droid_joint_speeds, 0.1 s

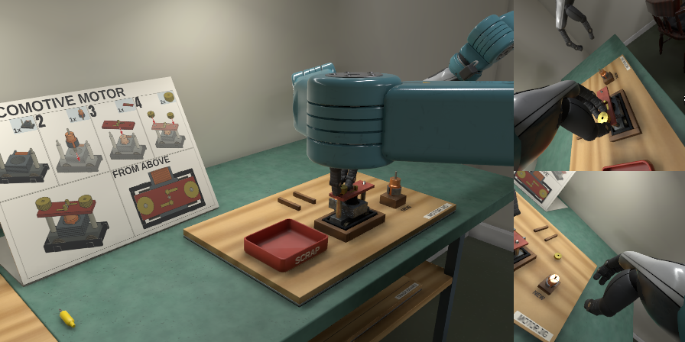R joints 119 54 -111 131 59 -77 91, 467 -212 171, 0 0 -100, 99 -15 0, 41, tips 15 19 124, 24 75 125, 7 75 125. L joints 95 30 -94 87 106 -52 -32, 518 46 113, 0 1 -100, -14 99 1, 17, tips 15 -30 124, 24 -63 125, 6 -62 125. Torso joints 295. Base. Camera 114 822 472, 57 -74 -36, -79 -61 1

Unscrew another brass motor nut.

[0.00, 0.00, 0.00, 0.01, -0.01, 0.00, 0.01, 0.57, 0.000, 0.000, 0.000, 0.000, 0.000, 0.000, 0.000, 0.000, 0.000, 0.33, 0.11, -0.46, 0.64, -1.42, 0.41, 2.70, 0.98, 0.000, 0.000, 0.000, 0.000, 0.000, 0.000, 0.000, 0.000, 0.000, 0.002, 0.000, 0.000, 0.00]
